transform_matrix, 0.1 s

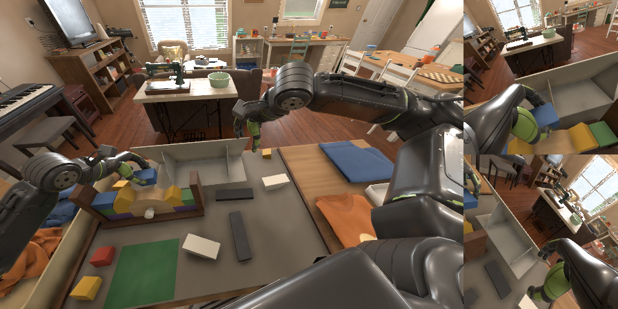R 429 -197 1078, -1 0 -100, 98 17 -1, 63, tips 15 8 124, 24 85 125, 7 86 125, -10 40 66, -21 39 60. L 502 141 969, -3 -41 -91, -100 10 -1, 40, tips 15 -19 124, 23 -74 126, 6 -74 125, -10 -42 56, -22 -42 51. Base. Head -20 45. Camera 99 -28 1387, 66 -24 -71, -34 -94 0
right matrix: -0.173 0.985 -0.007 0.429 0.985 0.173 0.004 -0.197 0.005 -0.007 -1.000 1.078; gripper: 0.063; thumb: 0.015 0.008 0.124; index: 0.024 0.085 0.125; middle: 0.007 0.086 0.125; ring: -0.010 0.040 0.066; little: -0.021 0.039 0.060
left matrix: -0.092 -0.995 -0.030 0.502 -0.908 0.096 -0.408 0.141 0.409 -0.010 -0.912 0.969; gripper: 0.040; thumb: 0.015 -0.019 0.124; index: 0.023 -0.074 0.126; middle: 0.006 -0.074 0.125; ring: -0.010 -0.042 0.056; little: -0.022 -0.042 0.051
base: 0.000 0.000 0.000
head: -0.349 0.785

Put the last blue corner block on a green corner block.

right matrix: -0.173 0.985 -0.007 0.429 0.985 0.173 0.004 -0.197 0.005 -0.006 -1.000 1.078; thumb: 0.015 0.007 0.124; index: 0.024 0.086 0.125; middle: 0.007 0.085 0.125
left matrix: -0.209 -0.974 -0.084 0.470 -0.888 0.225 -0.401 0.096 0.410 -0.009 -0.912 0.982; gripper: 0.025; thumb: 0.016 -0.036 0.121; index: 0.022 -0.065 0.124; middle: 0.006 -0.066 0.123; little: -0.021 -0.041 0.051
